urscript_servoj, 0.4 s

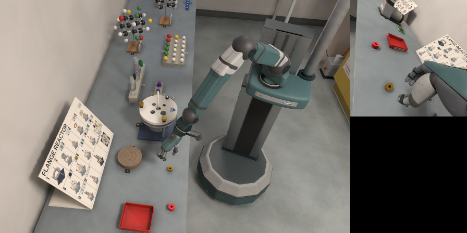R joints 36 51 96 -3 0, 576 -354 85, -1 0 -100, 81 -59 -1, 37, tips 15 21 125, 21 73 125, 4 73 125. Torso joints 700. Base. Camera 1262 -127 1173, -64 -20 -74, -35 93 5
servoj([0.6256, 0.8871, 1.6699, -0.0544, 0.0004])
rq_move(156)
set_thumb([0.015, 0.021, 0.125])
set_index([0.021, 0.073, 0.125])
set_middle([0.004, 0.073, 0.125])
set_torso([0.700])
set_base([0.000, 0.000, 0.0000])

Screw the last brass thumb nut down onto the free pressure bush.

servoj([0.5785, 0.9626, 1.6148, -0.0826, -0.0014])
rq_move(154)
set_middle([0.004, 0.074, 0.125])
set_base([0.000, 0.000, 0.0004])
